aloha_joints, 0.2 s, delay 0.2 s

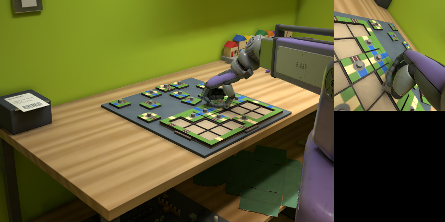R joints 62 80 84 35 -66 -73, 422 -473 17, -1 0 -100, 100 2 -1, 0, tips 18 35 104, 19 58 103, 7 34 78, -8 30 71, -17 31 63. Torso joints 664. Camera 172 699 517, 30 -87 -40, -94 -35 4
[1.079, 1.402, 0.084, 0.618, -1.156, -1.281, 0.00, 0.018, 0.035, 0.104, 0.019, 0.058, 0.103, 0.007, 0.034, 0.078, -0.008, 0.030, 0.071, -0.017, 0.031, 0.063, 0.664]

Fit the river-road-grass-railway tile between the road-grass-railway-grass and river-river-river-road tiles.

[1.079, 1.407, 0.083, 0.616, -1.161, -1.279, 0.00, 0.018, 0.034, 0.104, 0.019, 0.059, 0.104, 0.007, 0.034, 0.078, -0.009, 0.030, 0.071, -0.018, 0.031, 0.064, 0.664]
